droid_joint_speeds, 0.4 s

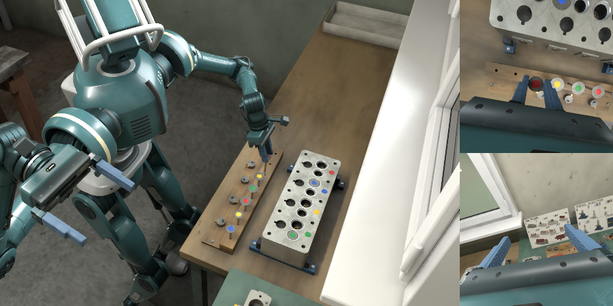R joints 15 80 58 121 -98 92 25, 344 -451 588, 96 -5 -27, -6 -100 -2, 110. L joints 43 51 -50 127 -129 97 58, 415 209 138, 31 -1 -95, -2 -100 0, 30. Torso joints 429. Base. Camera 688 -745 1142, -28 64 -71, 91 42 2

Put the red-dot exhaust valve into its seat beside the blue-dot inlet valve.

[0.00, 0.00, 0.00, 0.00, 0.00, 0.00, 0.00, 0.00, 0.54, -0.08, 0.03, -0.26, 0.40, 0.22, -0.11, 0.78, 0.000, 0.000, 0.000, 0.000]
